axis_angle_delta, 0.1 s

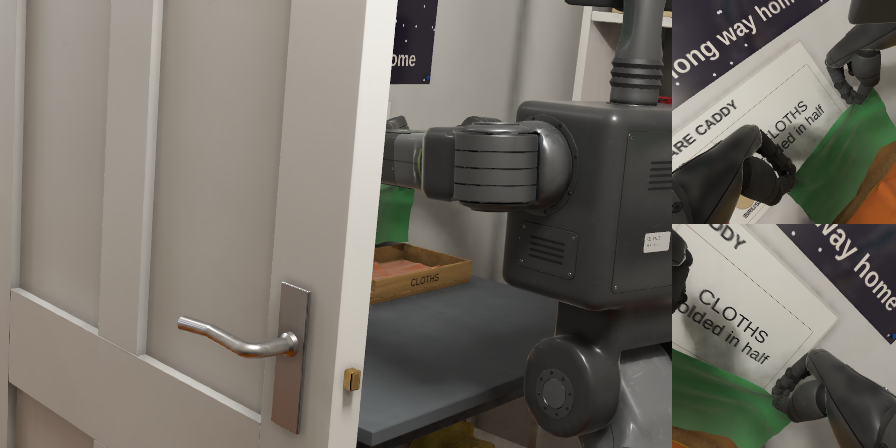R 773 -273 196, 50 6 -86, 86 11 50, 0, tips 15 37 125, 24 48 125, 8 49 125, -10 43 56, -22 42 50. L 729 -98 193, 50 -8 -86, -85 13 -50, 0, tips 16 -34 123, 23 -45 124, 6 -44 123, -10 -43 56, -22 -42 51. Base. Camera -890 1153 537, 78 -59 -20, -59 -80 8

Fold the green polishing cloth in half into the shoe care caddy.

right position: 0.7 0.1 -1.3; rotation: 0.06 -0.94 -0.33 0.9; thumb: 0.3 2.6 -1.1; index: -0.4 -1.0 -0.5; middle: -0.3 -1.1 -0.6; ring: -0.1 0.0 0.0; little: 0.0 0.0 0.0
left position: 0.8 0.1 -1.1; rotation: -0.21 -0.82 -0.54 0.8; thumb: 0.2 -2.0 -0.7; index: -0.3 0.9 -0.4; middle: -0.2 0.7 -0.5; ring: 0.0 0.0 0.0; little: 0.0 0.0 0.0
base: 0.0 0.0 0.0
